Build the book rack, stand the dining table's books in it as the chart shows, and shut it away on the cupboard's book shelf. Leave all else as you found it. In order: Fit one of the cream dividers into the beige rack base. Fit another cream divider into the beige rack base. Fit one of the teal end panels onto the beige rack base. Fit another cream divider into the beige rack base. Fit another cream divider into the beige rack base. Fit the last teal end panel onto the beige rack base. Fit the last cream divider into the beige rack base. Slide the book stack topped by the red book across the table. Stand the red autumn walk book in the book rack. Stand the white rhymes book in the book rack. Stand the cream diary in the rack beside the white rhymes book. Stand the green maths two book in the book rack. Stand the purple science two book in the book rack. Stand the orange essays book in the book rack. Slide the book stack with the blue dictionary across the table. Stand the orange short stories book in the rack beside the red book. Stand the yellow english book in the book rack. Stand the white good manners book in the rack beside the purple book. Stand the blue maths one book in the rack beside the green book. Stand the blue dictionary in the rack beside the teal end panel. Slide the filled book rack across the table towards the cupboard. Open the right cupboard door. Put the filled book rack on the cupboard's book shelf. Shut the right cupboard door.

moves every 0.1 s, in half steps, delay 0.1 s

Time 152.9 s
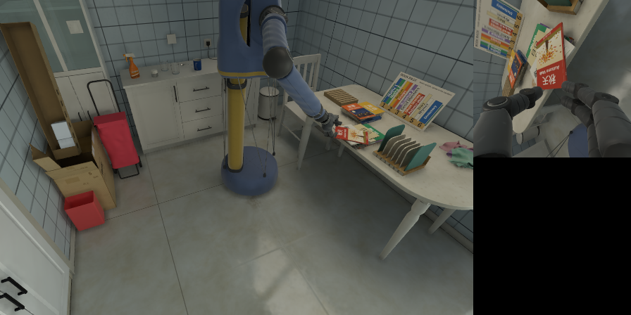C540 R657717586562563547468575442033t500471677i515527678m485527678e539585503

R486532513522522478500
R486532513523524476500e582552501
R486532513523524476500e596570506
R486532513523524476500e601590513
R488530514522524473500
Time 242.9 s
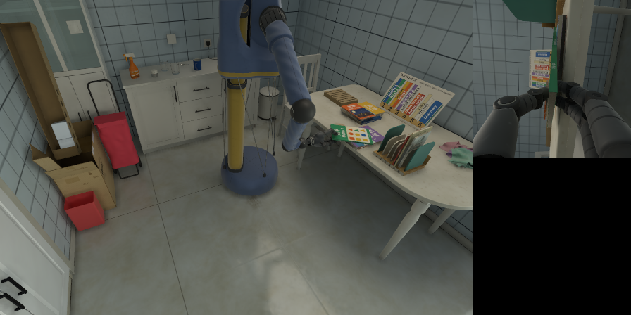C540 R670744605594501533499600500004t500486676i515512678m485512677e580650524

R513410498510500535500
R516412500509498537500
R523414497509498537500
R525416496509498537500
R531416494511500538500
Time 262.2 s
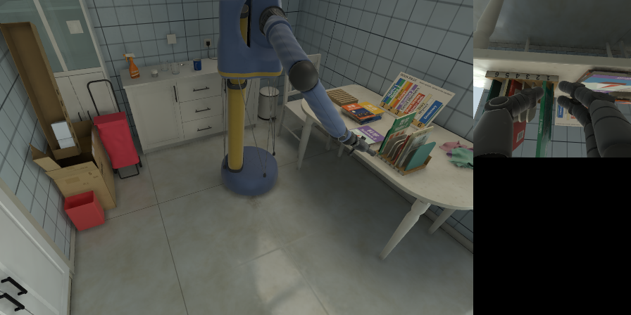C540 R699731552575558533460500592033t500469677i515525678m485525678e567598505

R411470565489500533500t500472500i500530501m500530501
R412468563489500533500t500473499i500532499m500532499
R415470565488500534500t500473500i500528499m500530499
R431474569488500537500t500473500i500523500m500529499
R460476574488500537500t500477499i500527497m500527497
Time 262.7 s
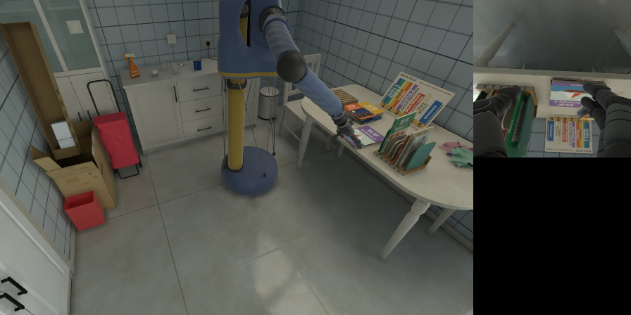C540 R675724568556580524461500592125t500425677i515572679m485573679e553588503

R502484574486500538500t500476491i500528491m500526491
R538490572486500538500t500476486i500527486m500524486
R562496565488500534500t500479486i500521487m500519487
R574498560488500530500
R576498557489500528500e669530547
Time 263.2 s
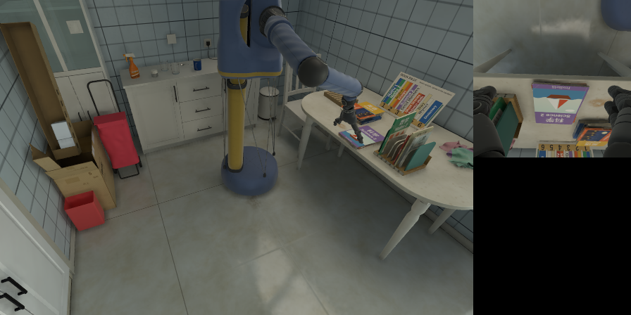C540 R680722585530594514461498592152t500388663i515610665m485610665e576594506

R576498557489502528500t500499498e670522557
R577498555487502527500t500500499e665516566
R572500555488500525500e652516572
R567500549490500522500e633512573
R550498537491502516500
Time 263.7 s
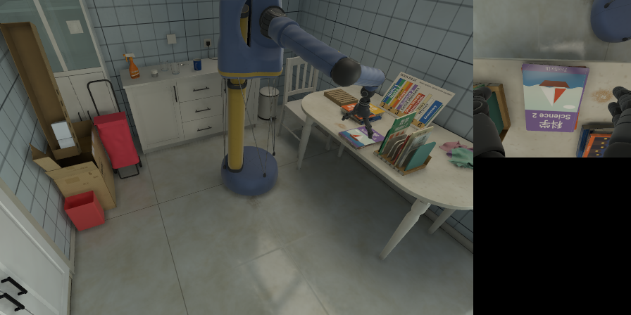C540 R698723598507600505462498592152t500385660i515614663m485613663e617600520

R534496526493502512500
R518498517496500507500
R508498511498500503500
R502498505
R501496503
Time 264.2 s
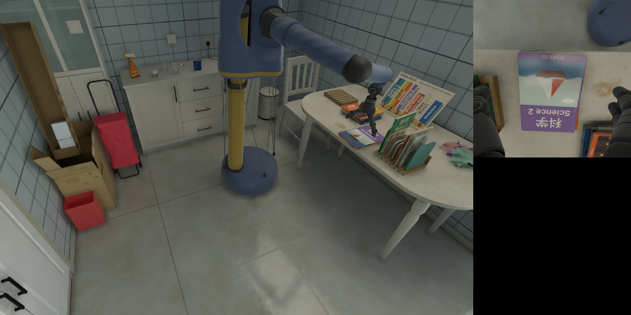C540 R705723603500600502463498593152t500385660i515614663m485613663e633601530

hold
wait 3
R497498501
hold
hold
hold
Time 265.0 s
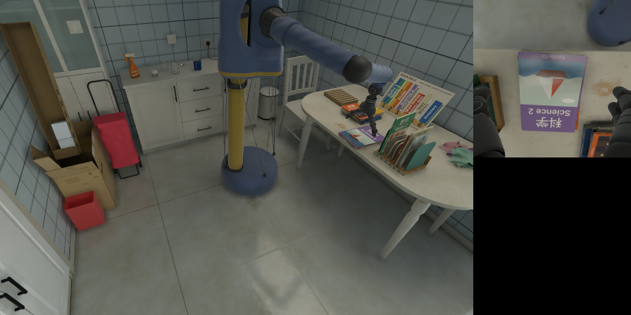C540 R705724603500600501463499593152t500385660i515614663m485613663e633601531

R527532513
R553566523497500501500
R561582525
R553574521
R529562514e526530531
